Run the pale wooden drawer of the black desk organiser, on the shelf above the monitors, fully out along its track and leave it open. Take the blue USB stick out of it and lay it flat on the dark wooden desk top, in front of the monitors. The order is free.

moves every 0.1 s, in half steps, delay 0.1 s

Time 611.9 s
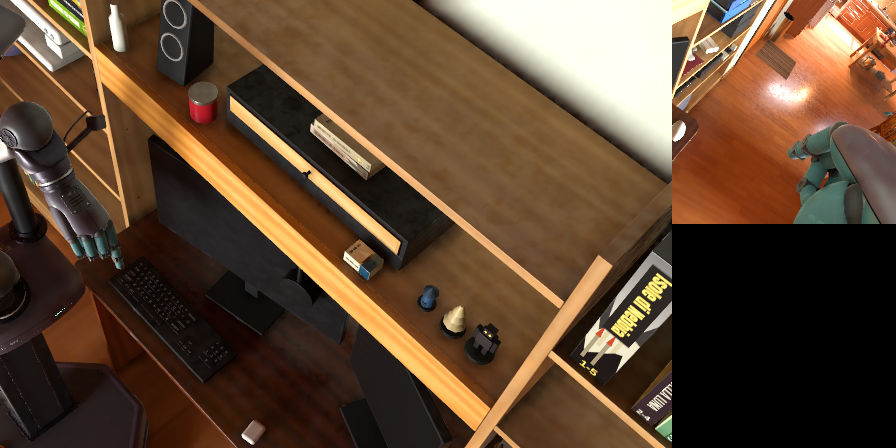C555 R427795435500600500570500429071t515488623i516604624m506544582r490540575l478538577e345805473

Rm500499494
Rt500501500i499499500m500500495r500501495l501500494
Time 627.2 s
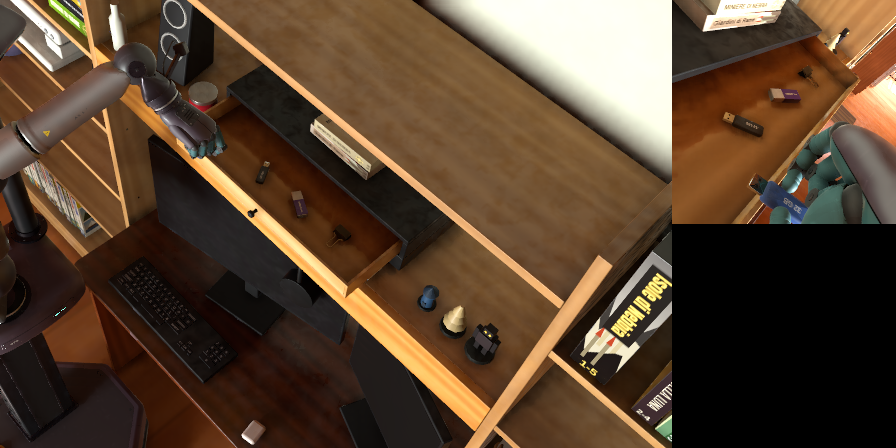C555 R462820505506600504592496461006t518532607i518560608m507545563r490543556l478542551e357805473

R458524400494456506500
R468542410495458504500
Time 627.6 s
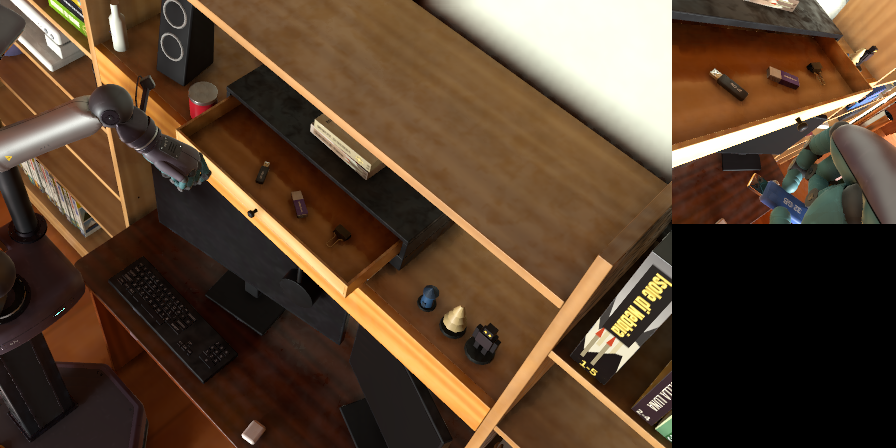C555 R456824489502600502599498484006t518532607i518560608m507545563r490543556l478542551e346805472

R495620460499490502500
R503630474499494502500
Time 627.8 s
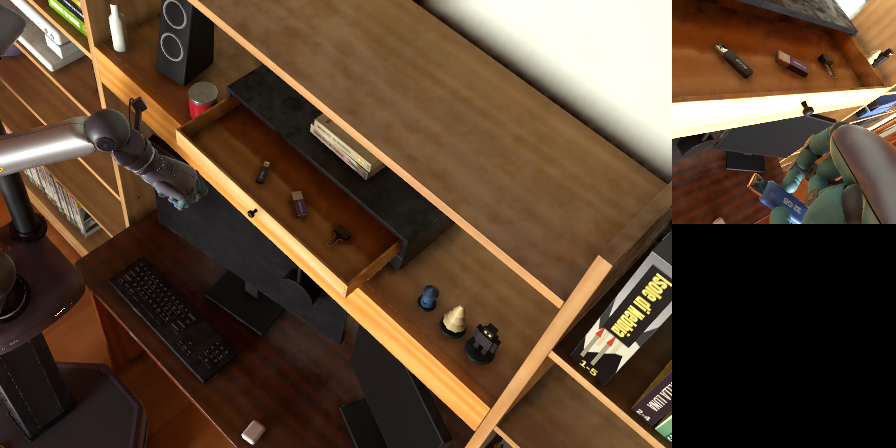C555 R455835483502600501600499492006t518532607i518560608m507545563r490543556l478542551e340805473

R507632483500496500500
R508634486500496500500
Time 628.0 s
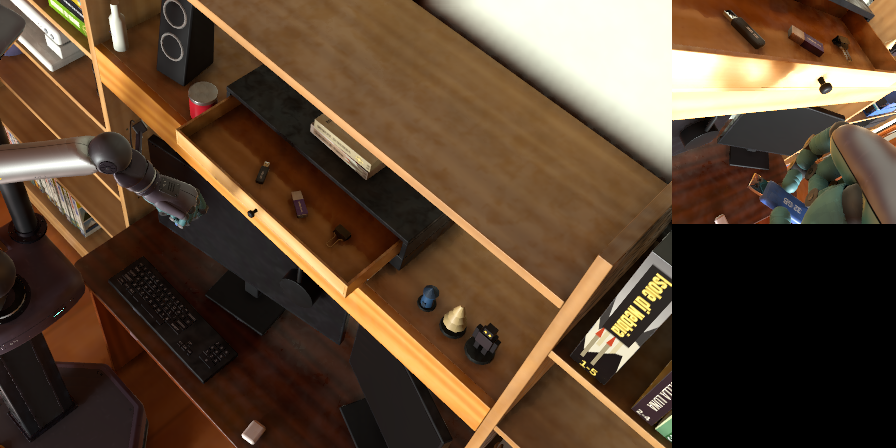C555 R456847481501600501600499494006t518532607i518560608m507545563r490543556l478542551e340805473

R508634486498496499500
R508634486498496499500
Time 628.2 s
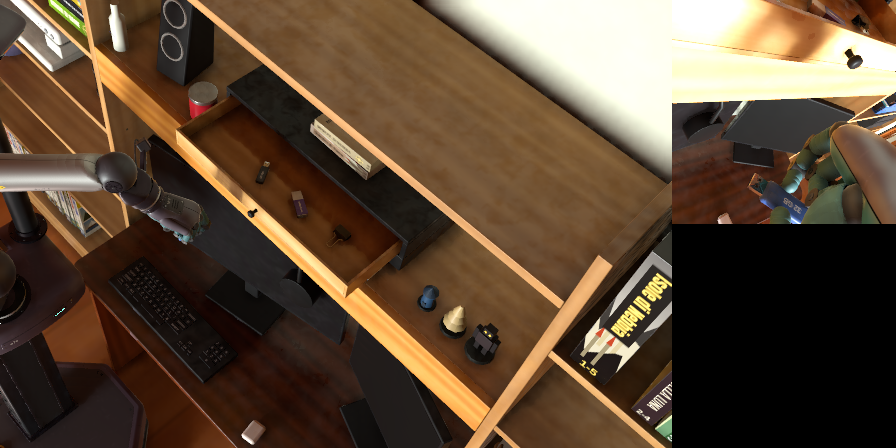C555 R457859480501600501600500495006t518532607i518560608m507545563r490543556l478542551e340805473

R508632486500496500500
R508632486500496500500
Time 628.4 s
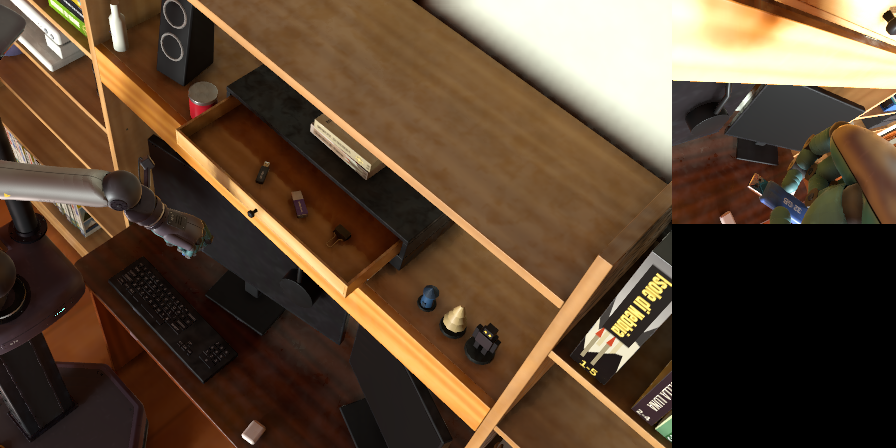C555 R458871479501600500600499497006t518532607i518560608m507545563r490543556l478542551e343805473

R510632487500496500500
R510634487498494499500
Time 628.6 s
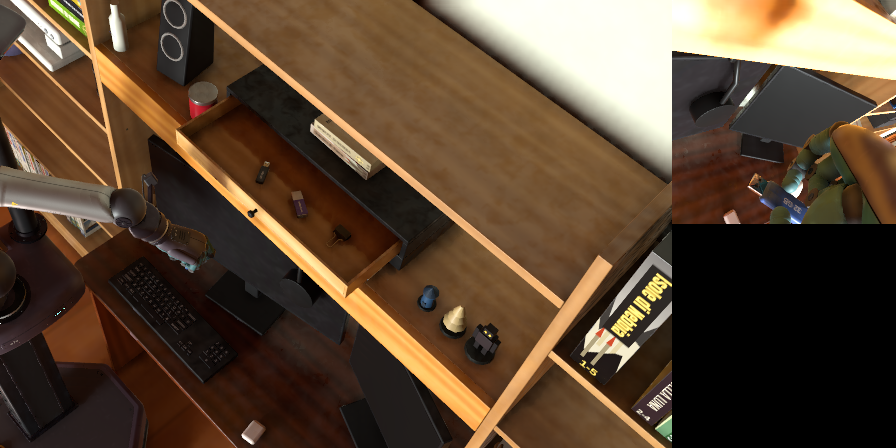C555 R459880478500600501600500498006t518532607i518560608m507545563r490543556l478542551e345805473

R510634487
R511632488500496500500
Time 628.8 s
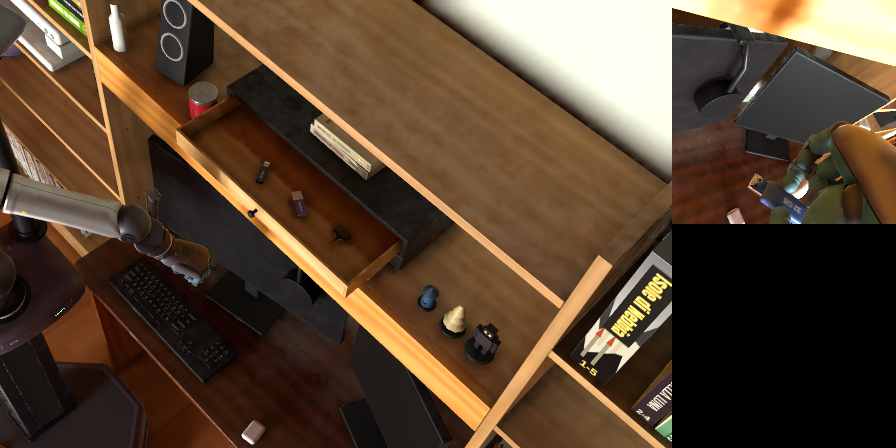C555 R460895477500600500600500500006t518532607i518560608m507545563r490543556l478542551e354805471

R515632490500496500500
R518632492500496500500
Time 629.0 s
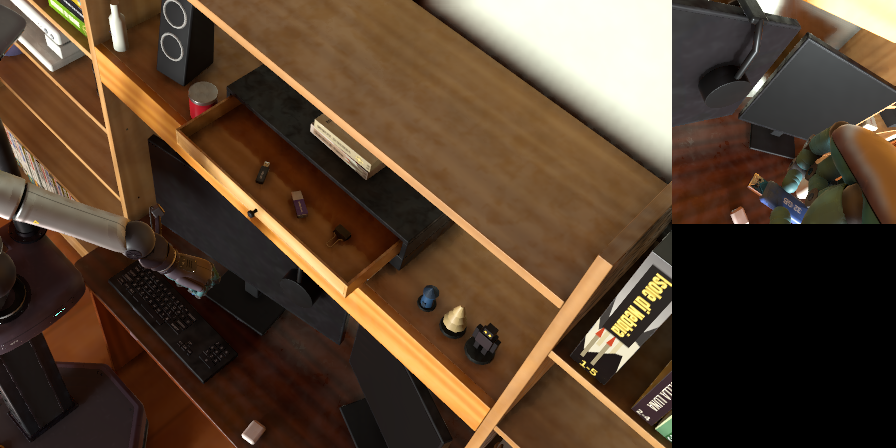C555 R461904476500600500600500501006t518532607i518560608m507545563r490543556l478542551e358805471

R522632494
R524630495
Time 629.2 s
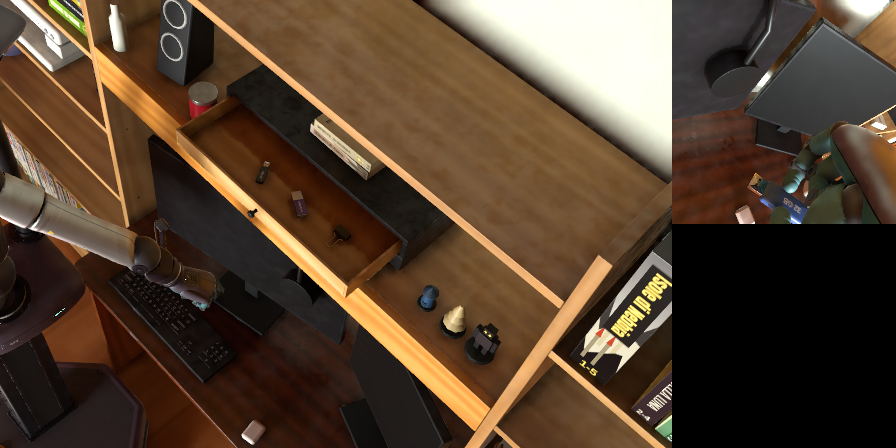C555 R464919475499600500600501502006t518532607i518560608m507545563r490543556l478542551e373808468

R527630497
R531628499
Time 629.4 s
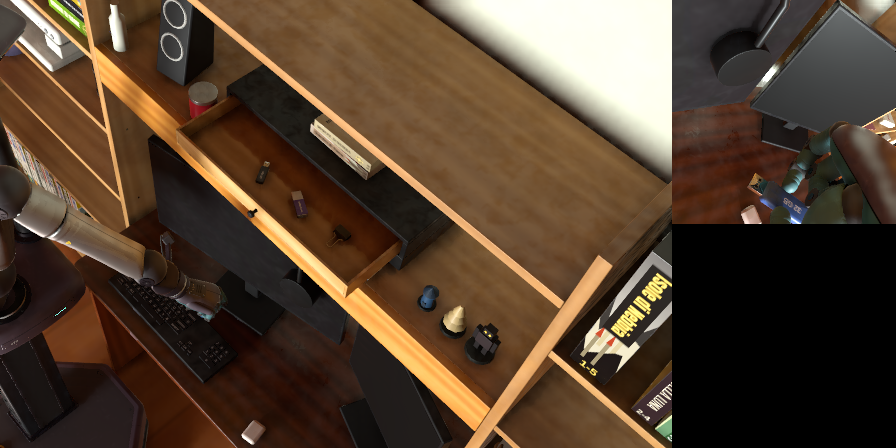C555 R466931475499600500600501502006t518532607i518560608m507545563r490543556l478542551e384813468

R532628500
R534628501
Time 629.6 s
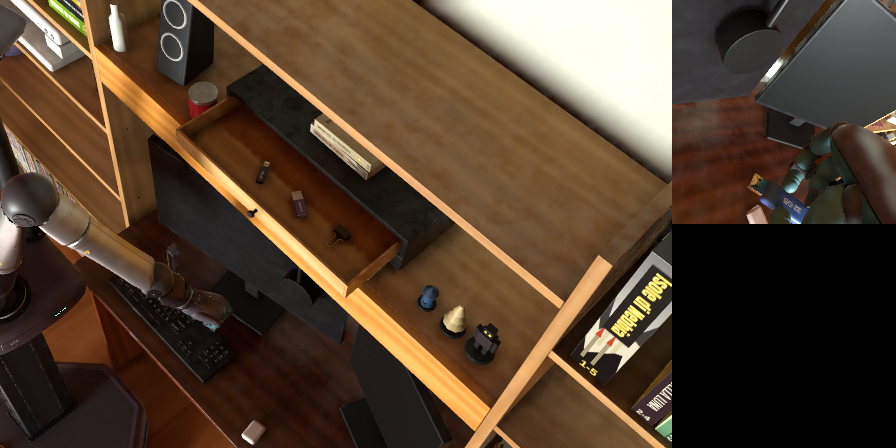C555 R469942475499600500600501502006t518532607i518560608m507545563r490543556l478542551e396819469

R534628501e614590498
R534628501e606598496
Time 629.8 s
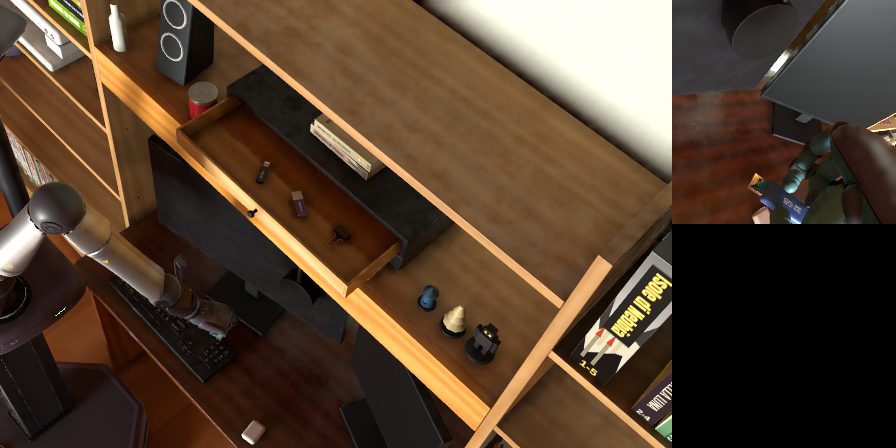C555 R472951475499600500600501502006t518532607i518560608m507545563r490543556l478542551e401822469

R535628499e599606497
R537628500e589612502
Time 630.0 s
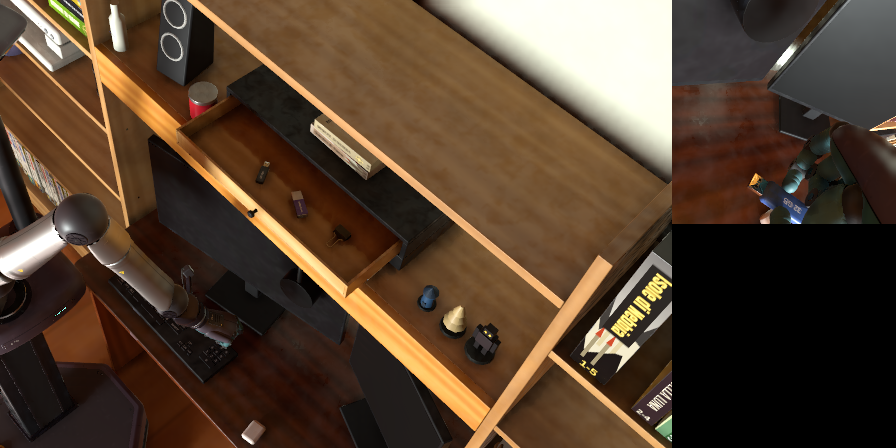C555 R475963475499600500600501502006t518532607i518560608m507545563r490543556l478542551e411831469

R536628502
R536628502
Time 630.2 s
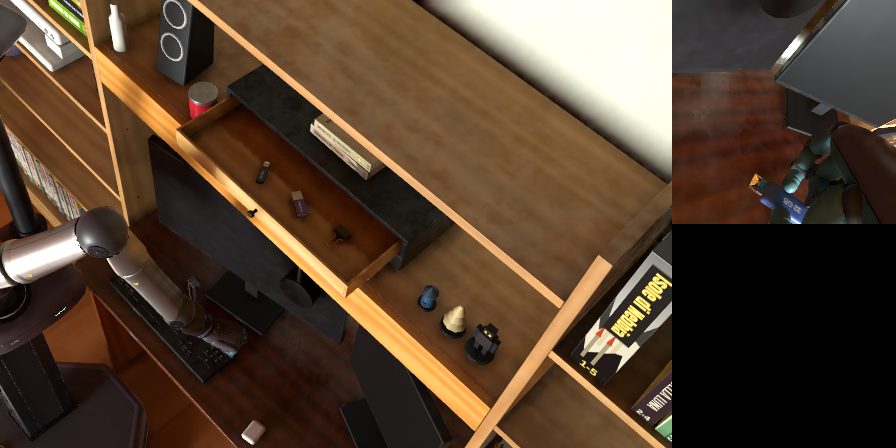C555 R479977475499600500600501502006t518532607i518560608m507545563r490543556l478542551e422846469

R536626502
R536626502
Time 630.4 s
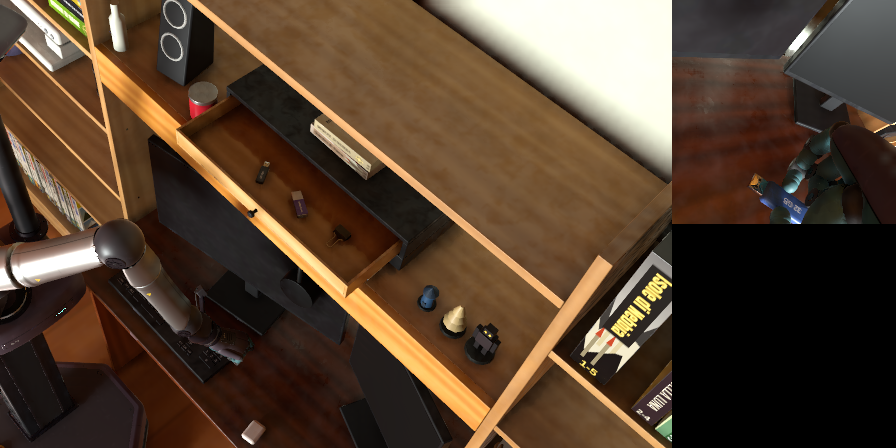C555 R483989475499600500600501502006t518532607i518560608m507545563r490543556l478542551e428856469

R534628501
R534628501
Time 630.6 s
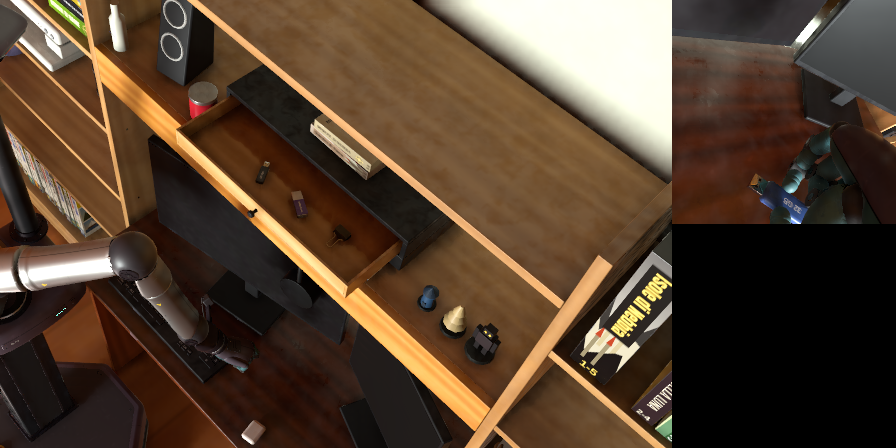C555 R486999475499600500600501502006t518532607i518560608m507545563r490543556l478542551e432868469

R530622501
R522614501
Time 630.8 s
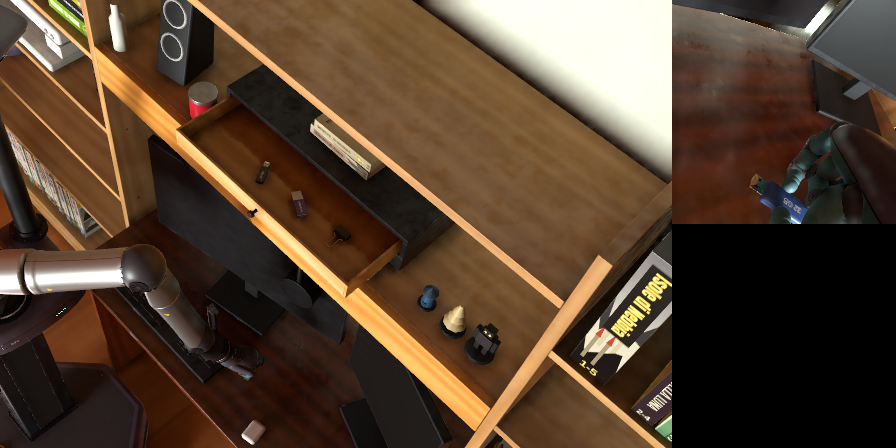C555 R490999475499600500600501502006t518532607i518560608m507545563r490543556l478542551e435879469

R512596502
R503578502
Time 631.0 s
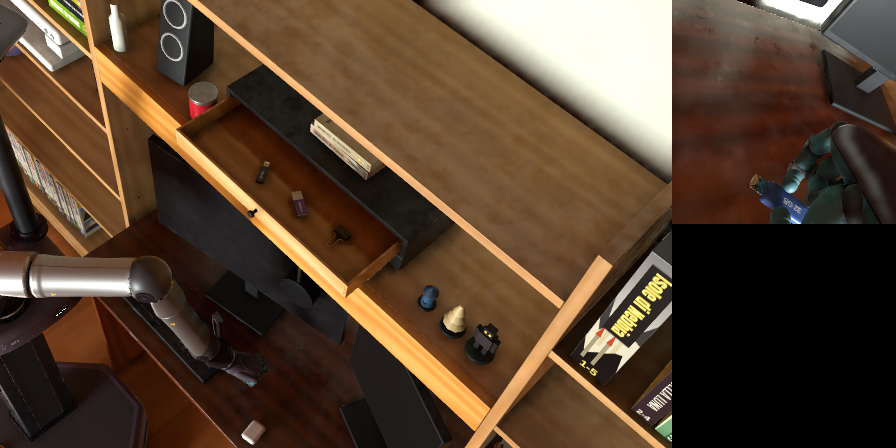C555 R492999475499600500600501502006t518532607i518560608m507545563r490543556l478542551e436889469

R500554500
R498538499
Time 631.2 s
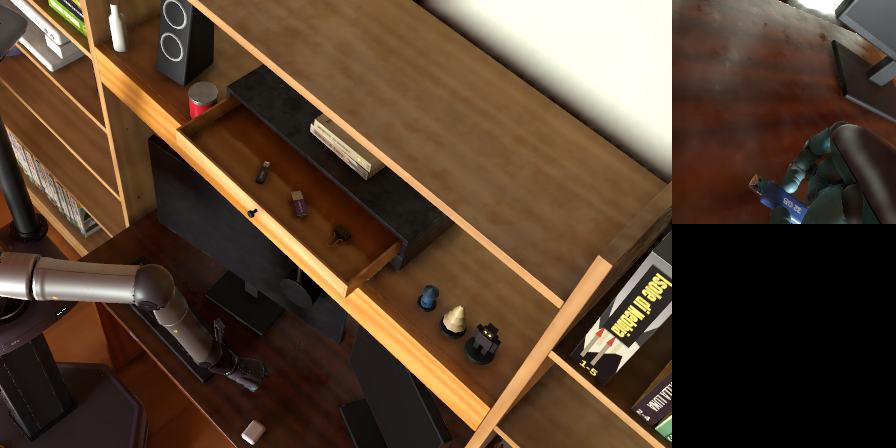C555 R492999476499600500600501502006t518532607i518560608m507545563r490543556l478542551e436893469

R498526499
R497520501
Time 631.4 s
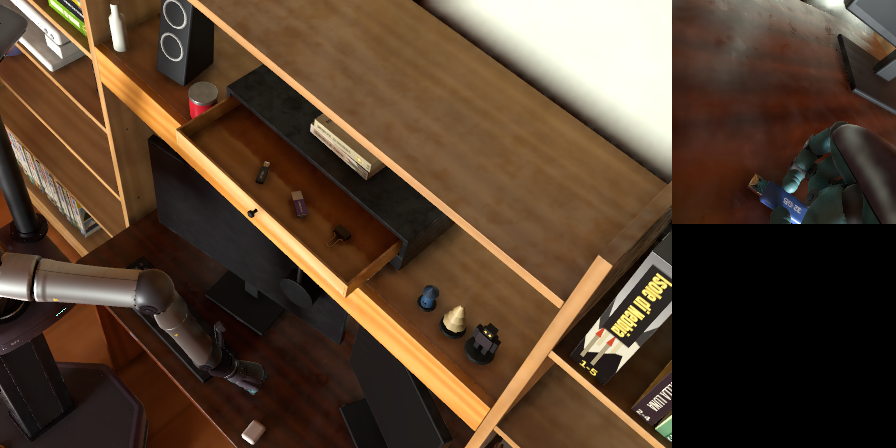C555 R492999475500600500600500502006t518532607i518560608m507545563r490543556l478542551e435898469

hold
R497504501
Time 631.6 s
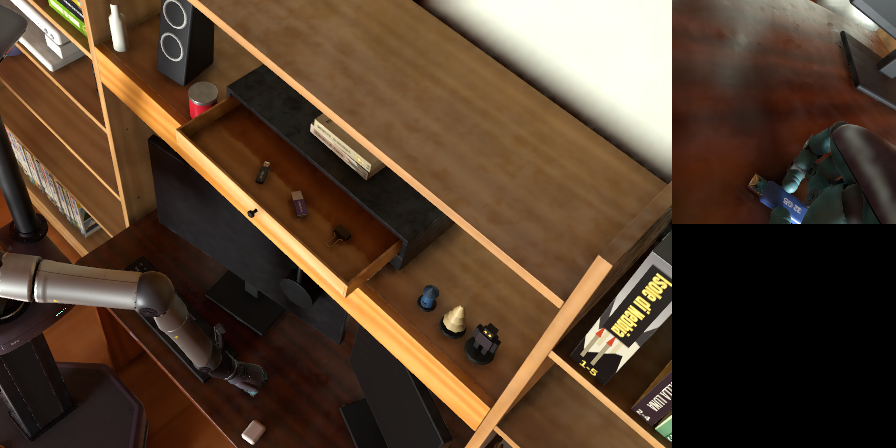C555 R492999475500600500600500502006t518532607i518560608m507545563r490543556l478542551e435899469

hold
hold
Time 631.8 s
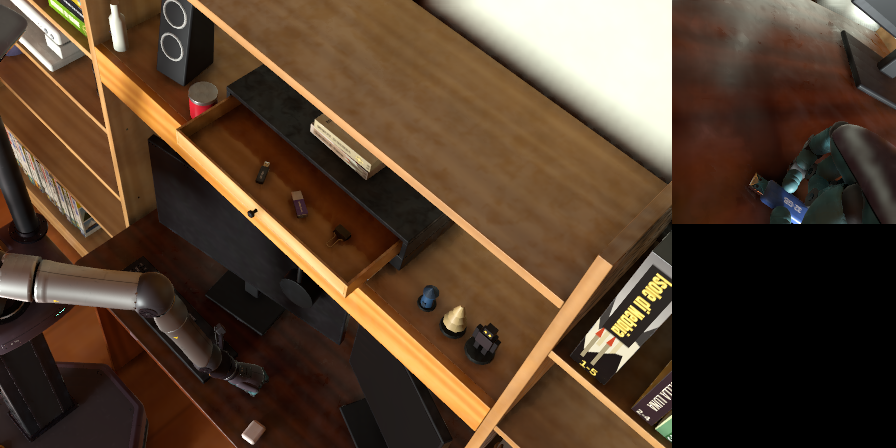C555 R492999476500600500600500502006t518532607i518561608m507545563r490543556l478542551e435900469

Rt500503499i501496498
Rt500500501i500499500
Rt500498500i500502500
Rt500495501i499504500
Rt499490500i499511499m500499503r500499502l500499501
Rt499491501m500499507r500496504l501497503
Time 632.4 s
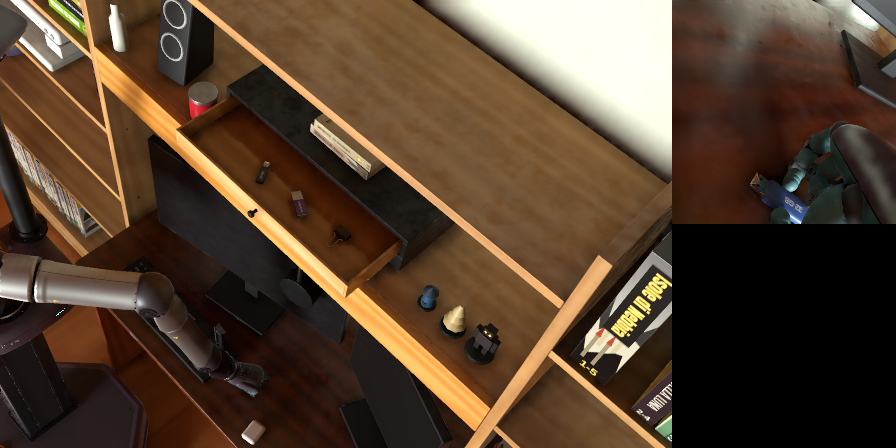C555 R492999476500600500600500502009t518530607i518563608m507545563r490543556l478542551e435900469

Rt499496499i499509499m500498507r500499505l500499504
Ri500502500m500499507r500499503l501499503
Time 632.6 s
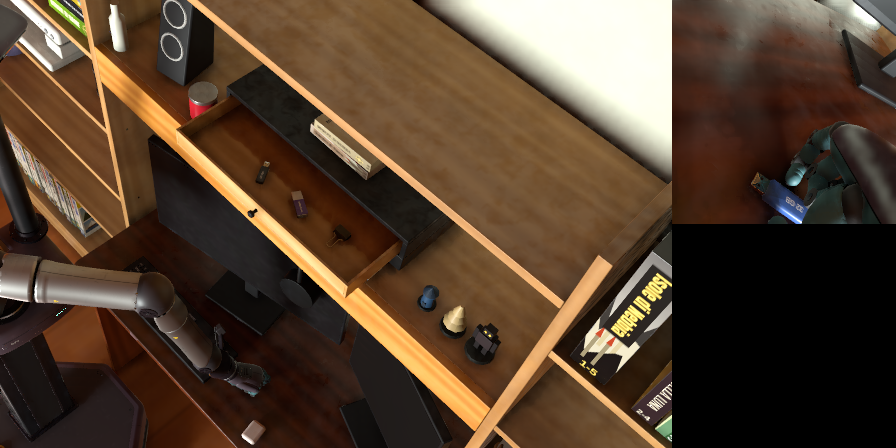C555 R492999476500600500600500502020t517522607i517571607m507544567r490541558l478540553e435900469

R498490499i500499500m500500505r500501505l501500506
R498474499t500501500
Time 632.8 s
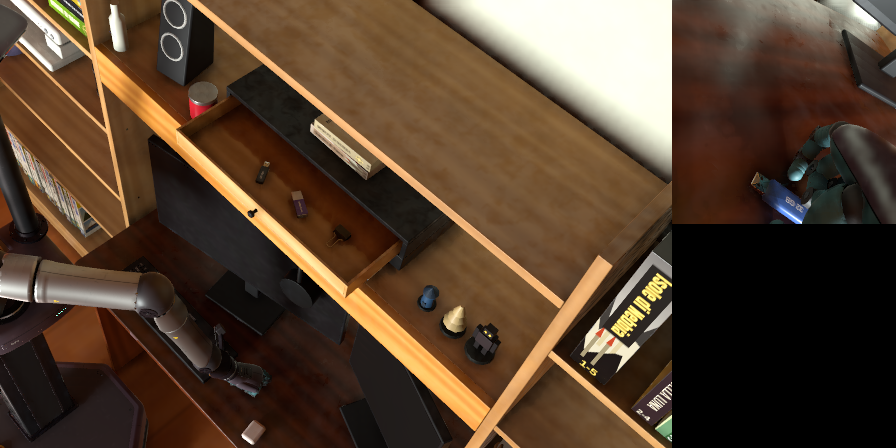C555 R492999476500600500600500502020t517523606i517573607m507543571r490541561l478540555e435900469

R496456500m500501502
R490438501r500500502
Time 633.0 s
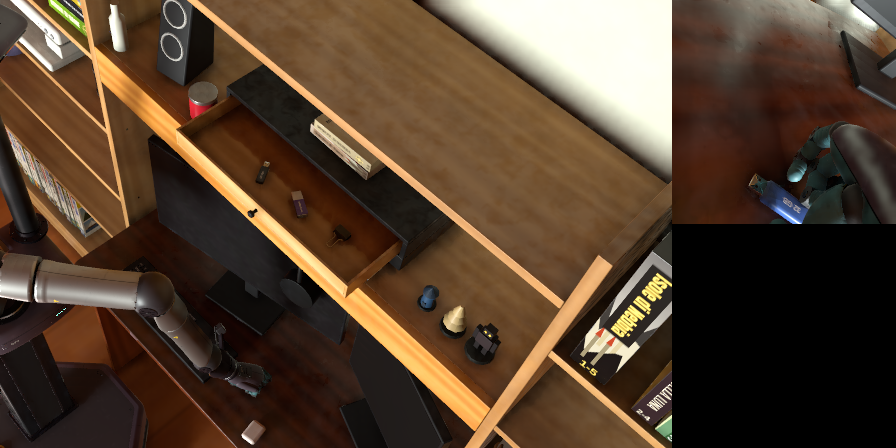C555 R492999475500600500600500502019t517523606i517571607m507543573r490541564l479539559e436896469

R478424501
R464414502r500499501
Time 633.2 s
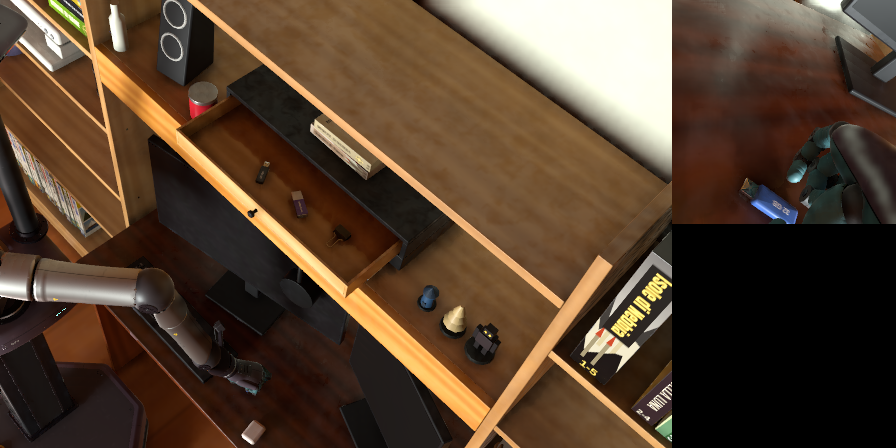C555 R491999476500600500600500502019t517523607i517571607m507544574r490541565l479539559e436890469

R452412503r500499501
R450414503
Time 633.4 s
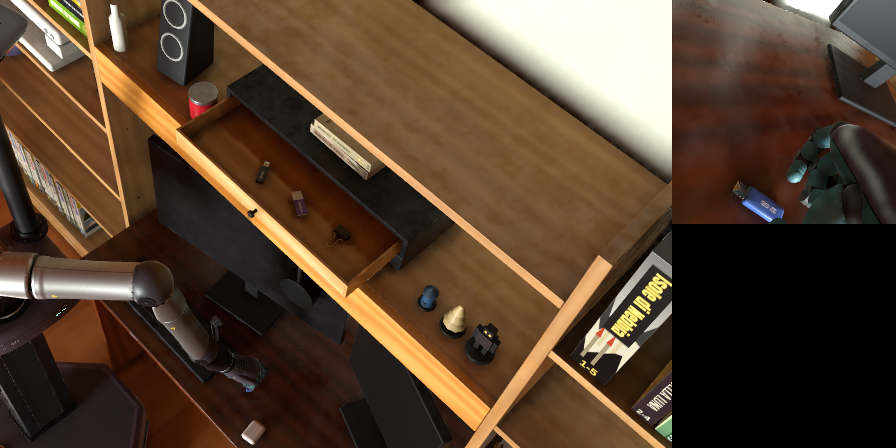C555 R488999476500600500600500502019t517523607i517571607m507544574r490541565l479539559e435881469

R453426501
R462438501
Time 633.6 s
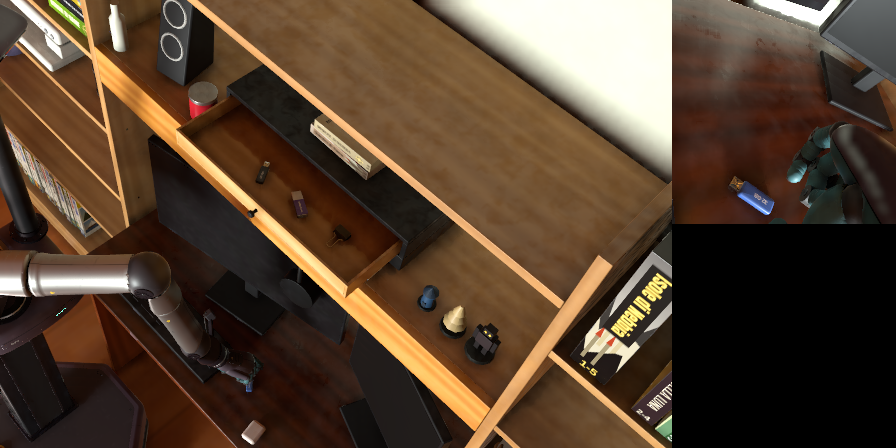C555 R484999476500600500600500502019t517523607i517571607m507544574r490540566l479539559e434873469

R472456500
hold
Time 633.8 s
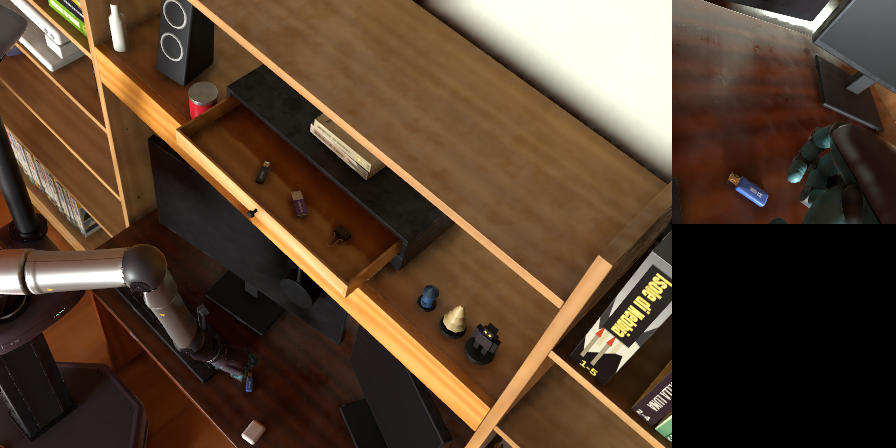C555 R481999476500600500600500502019t517523607i517571607m507544574r490540566l479539559e433871469

hold
hold
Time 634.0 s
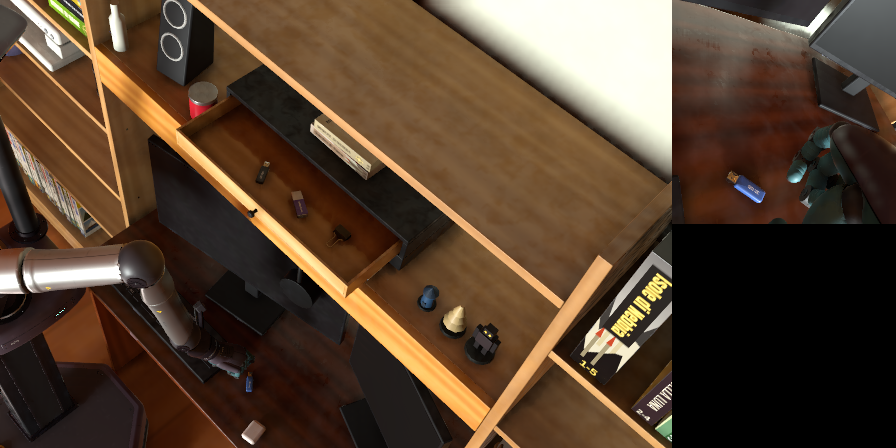C555 R480999476500600500600500502019t517523607i517571607m507544574r490540566l479539559e432868469

R497498501
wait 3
R499498502
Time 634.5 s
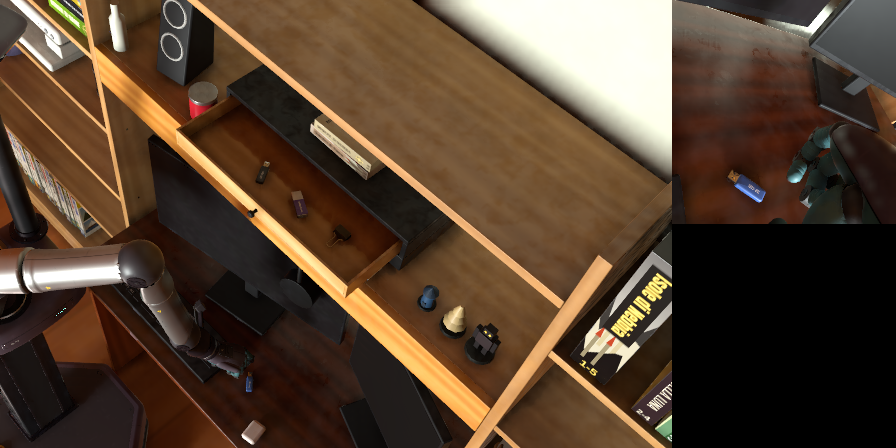C555 R480999476500600500600500502019t517523607i517571607m507544574r490540566l479539559e432867469

hold
hold
R497498501
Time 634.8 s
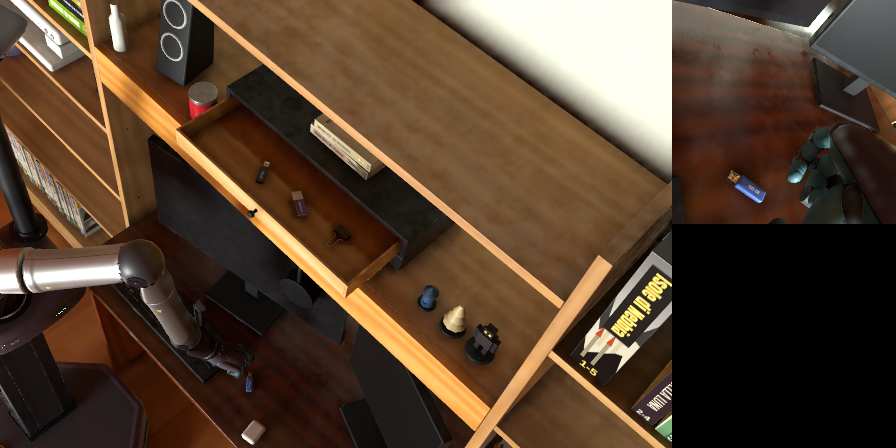C555 R480999476500600500600500502019t517523607i517571607m507544574r490540566l479539559e432867470

hold
hold
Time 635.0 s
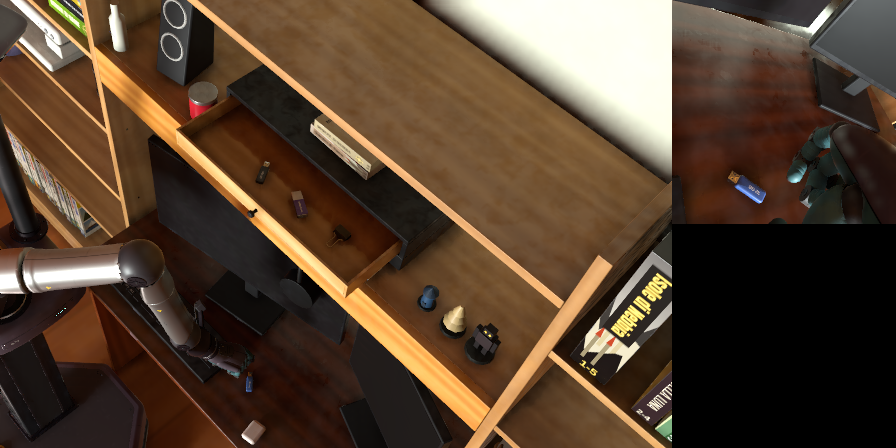C555 R480999476500600500600500502019t517523607i517571607m507544574r490540566l479539559e432867470

hold
hold
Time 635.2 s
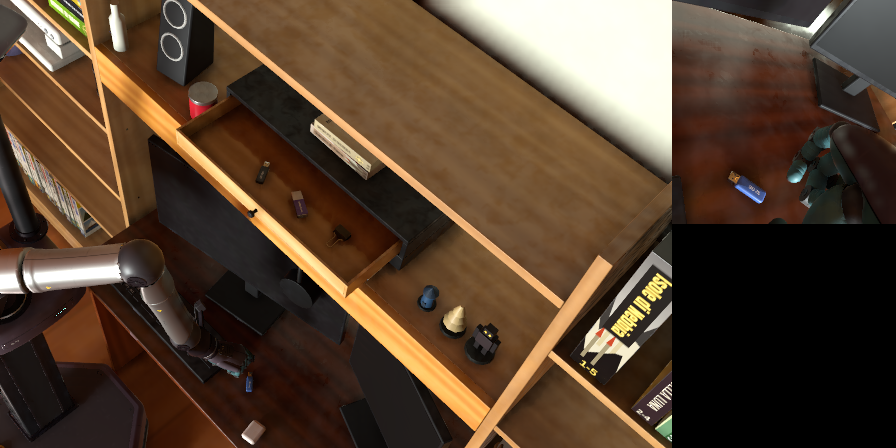C555 R480999477500600500600500502019t517523607i517571607m507544574r490540566l479539559e432867470

hold
hold
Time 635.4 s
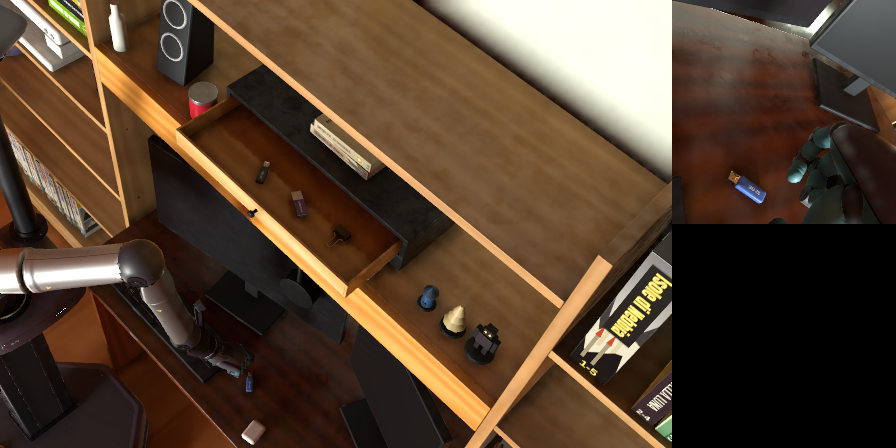C555 R480999477500600500600500502019t517523607i517571607m507544574r490540566l479539559e432867470

hold
hold
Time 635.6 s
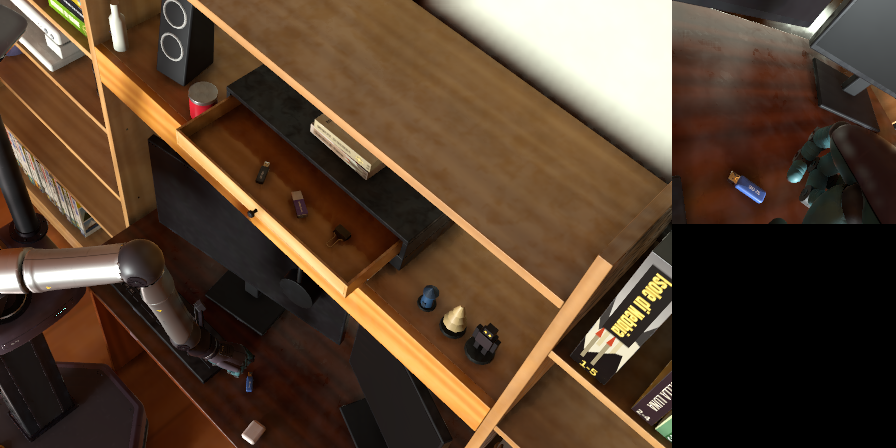C555 R480999477500600500600500502019t517523607i517571607m507544574r490540566l479539559e432867470

done
